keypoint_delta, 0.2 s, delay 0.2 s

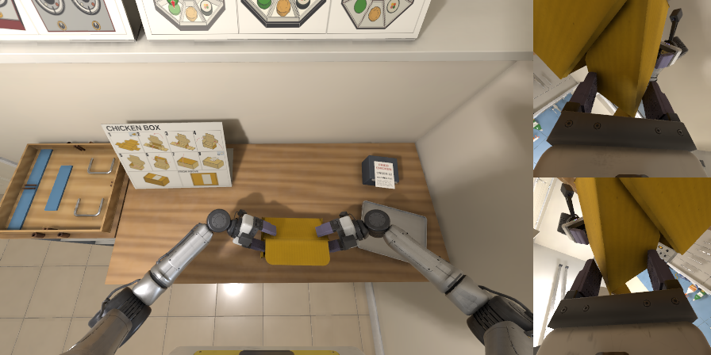R 191 736 64, -91 33 -25, 41 71 -58, 72. L 1 738 68, 90 33 -28, 44 -70 56, 72. Base. Head 0 69. Camera 886, 0 93 36, 100 0 0

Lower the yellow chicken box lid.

R494487505508535477528522496 L505487505492534476473523496 B500500500
